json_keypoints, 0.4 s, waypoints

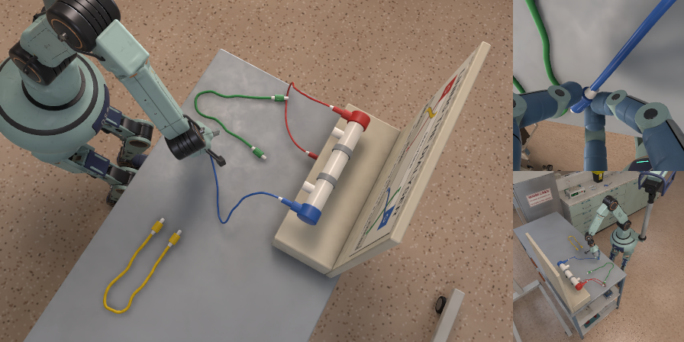R 372 -80 62, 3 38 -92, -86 -46 -22, 6, tips 0 -23 145, 2 0 145, -7 0 147. Base. Camera 518 -580 1393, 2 31 -95, 98 16 7
{"arm": {"points": [367.7, -125.6, 173.1, 382.8, -73.9, 65.1, 360.6, -85.7, 59.4], "thumb": [0.0, -23.2, 145.4], "index": [2.1, 0.1, 144.7], "middle": [-7.3, 0.2, 147.4]}, "base": [0.0, 0.0, 0.000]}

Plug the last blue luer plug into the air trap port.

{"arm": {"points": [379.2, -125.5, 183.8, 439.8, -83.6, 86.2, 395.8, -86.0, 69.3], "thumb": [0.0, 1.8, 132.3], "index": [-28.0, -16.0, 116.7], "middle": [28.7, -16.8, 114.4]}, "base": [-0.1, 0.1, 0.000]}
